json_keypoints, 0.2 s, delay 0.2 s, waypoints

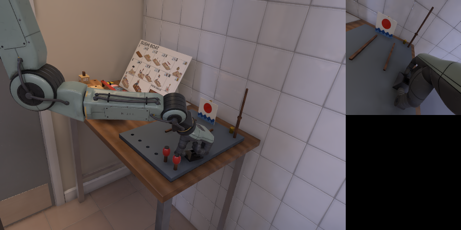R 596 -53 866, -1 14 -99, 99 11 1, 31, tips 21 22 131, 22 91 133, 8 53 82, -13 49 73. Base. Camera 230 -644 1372, 38 80 -46, 92 -37 10
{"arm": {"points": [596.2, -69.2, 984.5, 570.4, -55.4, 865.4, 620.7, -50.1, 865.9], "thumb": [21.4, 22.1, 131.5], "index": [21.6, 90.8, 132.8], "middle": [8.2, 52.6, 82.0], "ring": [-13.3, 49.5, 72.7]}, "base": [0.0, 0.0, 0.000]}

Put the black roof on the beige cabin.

{"arm": {"points": [586.4, -42.3, 1044.6, 566.9, -28.7, 925.7, 602.2, -24.7, 925.7], "thumb": [21.3, 27.0, 130.5], "index": [21.6, 85.8, 131.9], "middle": [8.2, 53.6, 78.7], "ring": [-13.2, 50.5, 70.5]}, "base": [-0.4, 0.0, 0.000]}
